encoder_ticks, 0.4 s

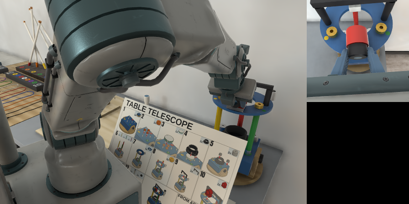R joints -75 -49 -86 131 -61 23 6, 494 -152 309, 67 20 -71, 32 -95 3, 35. Torso joints 582. Base. Camera -87 -481 619, 56 69 -45, 78 -63 1
1194,1492,1075,3539,1352,2309,2120,35,582,0,0,2048

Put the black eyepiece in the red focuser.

1194,1491,1073,3540,1350,2308,2122,48,583,0,0,2048
